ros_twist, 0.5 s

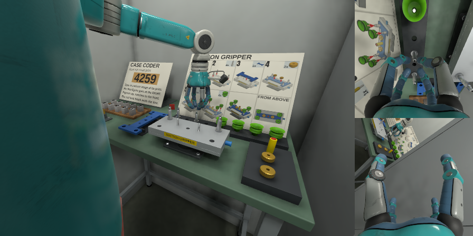R 420 -252 300, 39 91 -17, 91 -36 20, 126, tips 0 -73 123, 72 0 123, 0 72 123, -72 0 123. L 457 486 81, -1 0 -100, -29 -96 0, 24, tips 0 18 123, 18 0 123, 0 -19 123, -19 0 123. Base. Head 59 23. Camera 124 79 254, 47 79 -40, 86 -52 0

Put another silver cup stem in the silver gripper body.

right_twist: {linear: {x: 0.000, y: 0.000, z: 0.000}, angular: {x: 0.00, y: 0.00, z: 0.00}}
right_gripper: {position: 0.126}
right_thumb: {thumb_x: 0.000, thumb_y: 0.000, thumb_z: 0.000}
right_index: {index_x: 0.000, index_y: 0.000, index_z: 0.000}
right_middle: {middle_x: 0.000, middle_y: 0.000, middle_z: 0.000}
right_ring: {ring_x: 0.000, ring_y: 0.000, ring_z: 0.000}
left_twist: {linear: {x: 0.001, y: 0.000, z: -0.067}, angular: {x: 0.00, y: 0.00, z: 0.00}}
left_gripper: {position: 0.014}
left_thumb: {thumb_x: 0.000, thumb_y: -0.010, thumb_z: 0.000}
left_index: {index_x: -0.010, index_y: 0.000, index_z: 0.000}
left_middle: {middle_x: 0.000, middle_y: 0.010, middle_z: 0.000}
left_ring: {ring_x: 0.011, ring_y: 0.000, ring_z: 0.000}
cmd_vel: {linear: {x: 0.000, y: 0.000}, angular: {z: 0.000}}
head: {pan: 0.00, tilt: 0.00}
